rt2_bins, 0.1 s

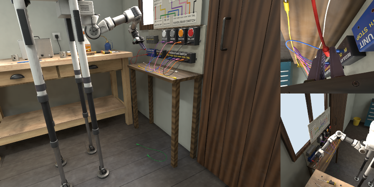R 770 172 927, 22 -59 -78, 93 35 0, 11. Base. Camera -113 -1271 1061, 46 82 -33, 86 -50 -5

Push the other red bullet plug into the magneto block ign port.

0 131 135 132 128 127 143 255 128 128 128
